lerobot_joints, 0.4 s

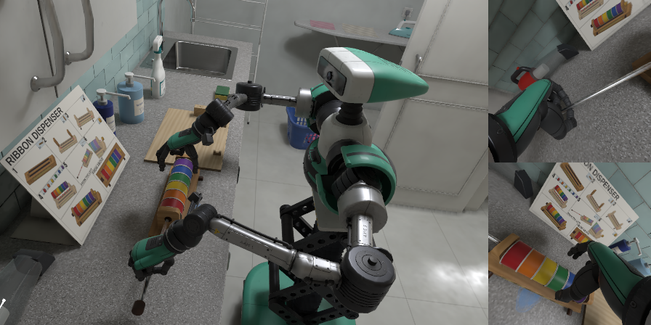R joints 93 8 -73 91 49 -98 73, 520 87 1052, 0 0 -100, 100 0 0, 81, tips 15 -1 124, 24 95 126, 6 95 125, -10 40 66, -21 39 59. L joints 120 85 -111 106 72 -59 28, 521 427 999, 1 7 -100, -100 -5 -2, 0, tips 17 -35 106, 19 -54 108, 6 -45 63, -10 -43 56, -22 -41 51. Torso joints 250. Base. Camera 370 937 1725, -4 -81 -59, -99 -5 13
{"right_j1.pos": 92.8, "right_j2.pos": 8.4, "right_j3.pos": -73.1, "right_j4.pos": 90.6, "right_j5.pos": 49.3, "right_j6.pos": -97.7, "right_j7.pos": 73.2, "right_grip.pos": 85, "right_thumb_x.pos": 15.1, "right_thumb_y.pos": -1.3, "right_thumb_z.pos": 124.3, "right_index_x.pos": 24.1, "right_index_y.pos": 94.8, "right_index_z.pos": 125.7, "right_middle_x.pos": 6.4, "right_middle_y.pos": 95.4, "right_middle_z.pos": 125.2, "right_ring_x.pos": -9.8, "right_ring_y.pos": 40.0, "right_ring_z.pos": 66.0, "right_little_x.pos": -21.4, "right_little_y.pos": 39.1, "right_little_z.pos": 59.3, "left_j1.pos": 120.1, "left_j2.pos": 85.1, "left_j3.pos": -110.7, "left_j4.pos": 105.9, "left_j5.pos": 72.4, "left_j6.pos": -59.0, "left_j7.pos": 27.7, "left_grip.pos": 0, "left_thumb_x.pos": 17.3, "left_thumb_y.pos": -34.7, "left_thumb_z.pos": 106.4, "left_index_x.pos": 18.8, "left_index_y.pos": -54.3, "left_index_z.pos": 107.5, "left_middle_x.pos": 6.1, "left_middle_y.pos": -44.7, "left_middle_z.pos": 62.8, "left_ring_x.pos": -10.0, "left_ring_y.pos": -43.0, "left_ring_z.pos": 55.9, "left_little_x.pos": -21.7, "left_little_y.pos": -41.4, "left_little_z.pos": 50.9, "t1.pos": 250.4, "forward.pos": 0.0, "left.pos": 0.0, "turn_left.pos": 0.0}

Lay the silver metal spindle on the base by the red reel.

{"right_j1.pos": 92.8, "right_j2.pos": 8.4, "right_j3.pos": -73.1, "right_j4.pos": 90.6, "right_j5.pos": 49.3, "right_j6.pos": -97.7, "right_j7.pos": 73.3, "right_grip.pos": 85, "right_thumb_x.pos": 15.1, "right_thumb_y.pos": -1.4, "right_thumb_z.pos": 124.1, "right_index_x.pos": 24.2, "right_index_y.pos": 94.8, "right_index_z.pos": 125.7, "right_middle_x.pos": 6.3, "right_middle_y.pos": 95.6, "right_middle_z.pos": 125.2, "right_ring_x.pos": -9.8, "right_ring_y.pos": 40.0, "right_ring_z.pos": 66.2, "right_little_x.pos": -21.5, "right_little_y.pos": 39.1, "right_little_z.pos": 59.5, "left_j1.pos": 119.8, "left_j2.pos": 84.8, "left_j3.pos": -110.5, "left_j4.pos": 106.8, "left_j5.pos": 71.8, "left_j6.pos": -59.2, "left_j7.pos": 29.5, "left_grip.pos": 0, "left_thumb_x.pos": 18.4, "left_thumb_y.pos": -42.5, "left_thumb_z.pos": 102.5, "left_index_x.pos": 19.8, "left_index_y.pos": -47.2, "left_index_z.pos": 103.4, "left_middle_x.pos": 6.1, "left_middle_y.pos": -44.8, "left_middle_z.pos": 62.8, "left_ring_x.pos": -10.1, "left_ring_y.pos": -43.2, "left_ring_z.pos": 55.7, "left_little_x.pos": -21.0, "left_little_y.pos": -40.5, "left_little_z.pos": 51.5, "t1.pos": 250.5, "forward.pos": 0.0, "left.pos": 0.0, "turn_left.pos": 0.0}
